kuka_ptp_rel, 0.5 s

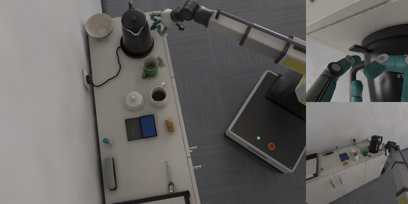R joints 83 148 144 10 -47 -75, 194 -889 68, 21 -66 -72, 94 -8 34, 10, tips 0 0 147, 17 10 108, -17 10 109. Torso joints 566. Camera 832 -380 1279, -22 -21 -95, -58 81 -4

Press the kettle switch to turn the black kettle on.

PTP_REL {A1 -0.25, A2 7.3, A3 7.3, A4 -1.64, A5 -4.27, A6 1.18}
SET_torso({t1 1.7})
